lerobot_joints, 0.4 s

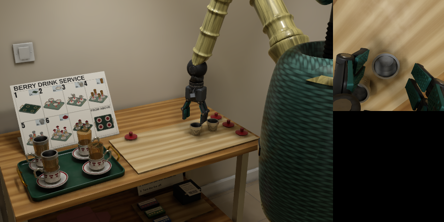R joints 154 32 -34 124 -26 -17 -90, 454 -587 97, 1 0 -100, 94 -35 1, 77. Torso joints 634. Base. Camera 269 997 809, 18 -90 -39, -98 -19 0
{"j1.pos": 153.7, "j2.pos": 31.7, "j3.pos": -34.5, "j4.pos": 124.3, "j5.pos": -25.5, "j6.pos": -17.4, "j7.pos": -89.8, "grip.pos": 69, "t1.pos": 634.4, "forward.pos": 0.0, "left.pos": 0.0, "turn_left.pos": 0.0}

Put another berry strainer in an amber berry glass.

{"j1.pos": 150.4, "j2.pos": 32.9, "j3.pos": -34.3, "j4.pos": 123.9, "j5.pos": -26.5, "j6.pos": -14.3, "j7.pos": -89.8, "grip.pos": 69, "t1.pos": 634.4, "forward.pos": 0.1, "left.pos": 0.1, "turn_left.pos": 0.0}
